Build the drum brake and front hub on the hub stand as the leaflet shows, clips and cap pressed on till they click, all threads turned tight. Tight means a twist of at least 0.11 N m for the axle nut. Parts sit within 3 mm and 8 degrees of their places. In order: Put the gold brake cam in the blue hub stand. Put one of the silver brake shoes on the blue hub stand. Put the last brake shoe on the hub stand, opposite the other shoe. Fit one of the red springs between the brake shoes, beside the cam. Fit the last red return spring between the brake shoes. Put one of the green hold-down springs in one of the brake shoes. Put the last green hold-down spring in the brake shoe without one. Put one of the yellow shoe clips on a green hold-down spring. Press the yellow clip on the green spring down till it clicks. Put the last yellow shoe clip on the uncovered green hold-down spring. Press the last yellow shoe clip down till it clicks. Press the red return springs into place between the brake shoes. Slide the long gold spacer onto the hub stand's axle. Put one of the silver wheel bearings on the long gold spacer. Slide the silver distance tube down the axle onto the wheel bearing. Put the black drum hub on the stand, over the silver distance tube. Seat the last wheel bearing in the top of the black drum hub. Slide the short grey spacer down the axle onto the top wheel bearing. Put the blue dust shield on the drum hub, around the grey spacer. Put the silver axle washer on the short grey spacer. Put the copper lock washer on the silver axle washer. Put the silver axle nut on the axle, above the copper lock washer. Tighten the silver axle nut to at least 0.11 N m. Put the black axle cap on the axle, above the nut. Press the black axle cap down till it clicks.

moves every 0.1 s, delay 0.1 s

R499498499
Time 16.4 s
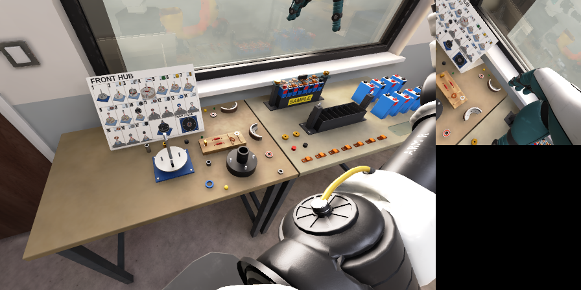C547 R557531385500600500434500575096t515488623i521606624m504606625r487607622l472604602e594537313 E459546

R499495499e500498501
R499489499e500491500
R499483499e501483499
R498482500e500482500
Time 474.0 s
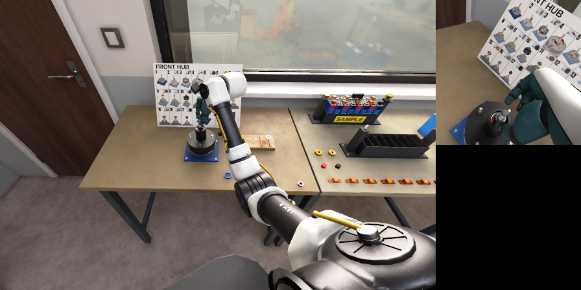C547 R482615396471595488462500592016t515525625i515569625m507543574r490540566l479539559e524610313 E473546

R500489499
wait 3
Rt500499500i500501501
Rt499491501i499510502
Rt499478502i499522502
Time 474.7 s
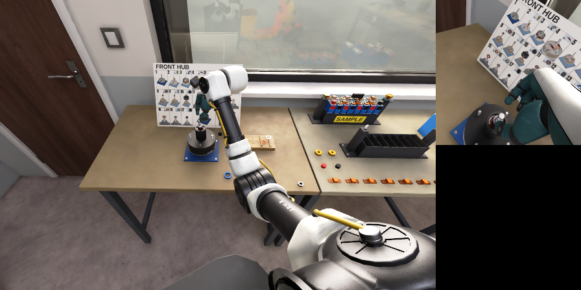C547 R483612396471595488462500592017t515524625i515570626m507543574r490540566l479539559e524609314 E473546

Rt500471500i500531498
Rt501472497i501524496
Ri501514496
hold
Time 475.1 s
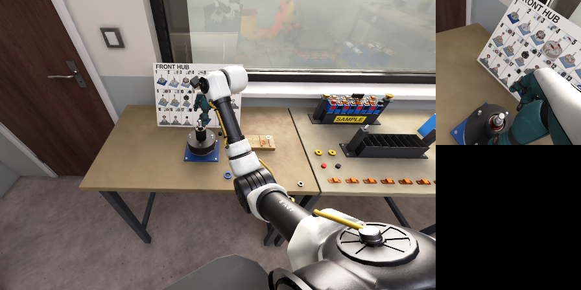C547 R483612396471595488462500592061t515496625i515600625m507543574r490540566l479539559e524609314 E473546

hold
hold
hold
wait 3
R509501493500499500500t500510502i500484501
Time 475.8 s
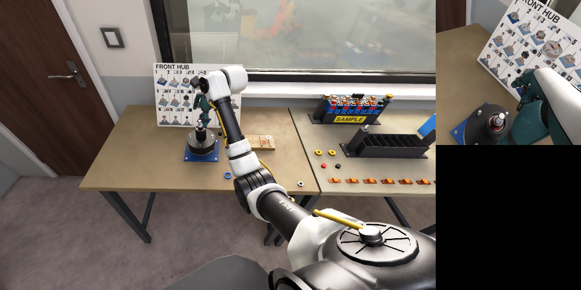C547 R483613396471595488462500592072t515487623i515606623m507543574r490540566l479539559e524609314 E473546

R520505487t500512502i500481497
R529514480t500513501i500483493
R532522475t500510497i501486484
R531529472t500509492i501489487
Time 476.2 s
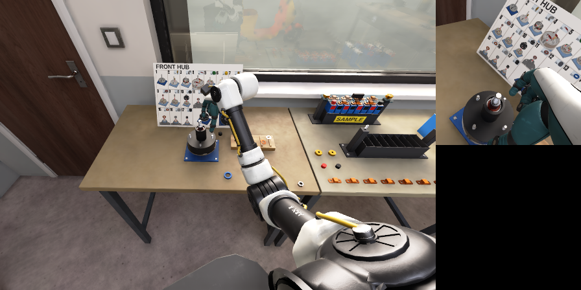C547 R492617390471595488461500592048t515501625i515584619m507543574r490540566l479539559e533614311 E473546

R527531471500499500500t500511484i500497492
R524534471t500510485i500498498
R522536471t500508493i500497499
R520537472t499504504i501492498m500500498r500500498l500500499
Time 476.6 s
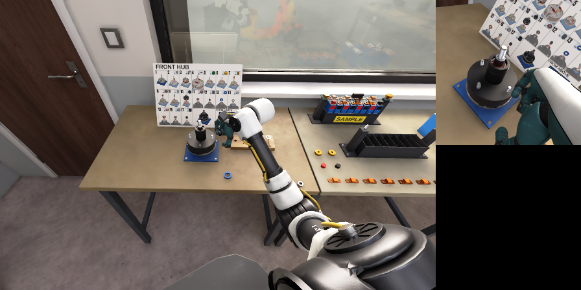C547 R504633377472595488461500592028t516516609i516575608m507543574r490540566l479539559e557623295 E473546

R518538472500501500500t500503498i500499500m499500500r499500500l500500501
R515539473500502500500t500503496i500497499m500500499r500500499l500500499
R512539475t501499495i500504501m500500501r500500501l500500501
R507533479500501500500t501500498
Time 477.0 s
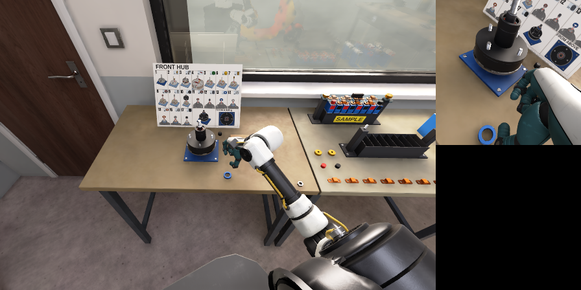C547 R510648368471595489462500593023t516520607i517572607m506543573r490540565l478539559e567624283 E473546

R504524485500501500500
R501511493
R500503498
hold
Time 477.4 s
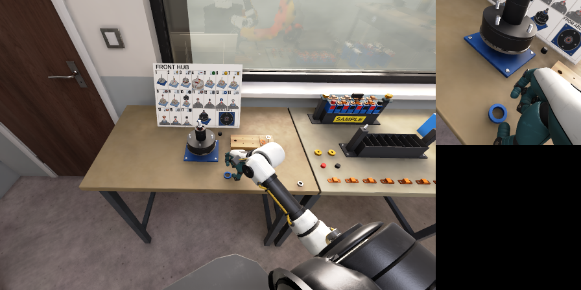C547 R512657363471595489463499593025t517519606i517575608m506543574r490540566l478539560e570626275 E473546

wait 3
R499499500
hold
R498499500
hold
hold
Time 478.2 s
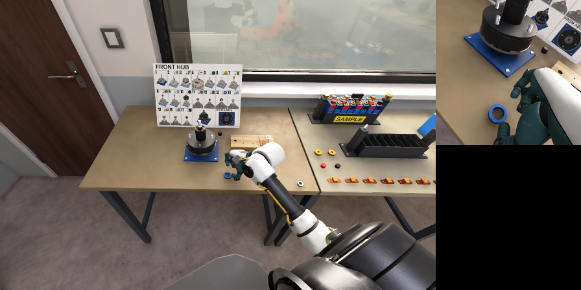C547 R512657363471595489463499593025t517519606i517575608m506543574r490540566l478539560e569626275 E473546

hold
R495505498
R491512496
R492514496
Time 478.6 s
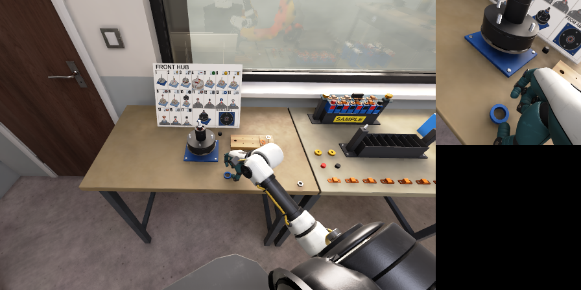C547 R511659363471595489463500593025t517519606i517575608m506543574r490540566l478539560e568627274 E473546

R496511498
R499506499
R499502500
hold
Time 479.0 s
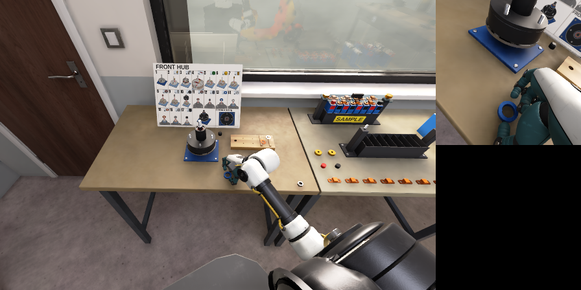C547 R509663362471595489463500593025t517519606i517575608m506543574r490540566l478539560e564629272 E473546

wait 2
Rt500504500i500495500
hold
Ri500495500
Ri500495500
